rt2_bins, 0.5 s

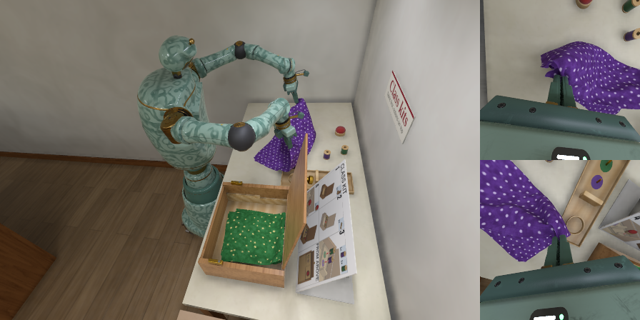R 528 -191 180, 20 -5 -98, 40 -91 13, 3. L 635 153 195, 25 -7 -96, -30 -95 -1, 3. Base. Camera 362 -1029 959, -6 71 -70, 99 -5 -14

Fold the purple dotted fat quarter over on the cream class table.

0 101 197 91 134 149 128 244 128 129 128 128 128 128 244 128 128 128
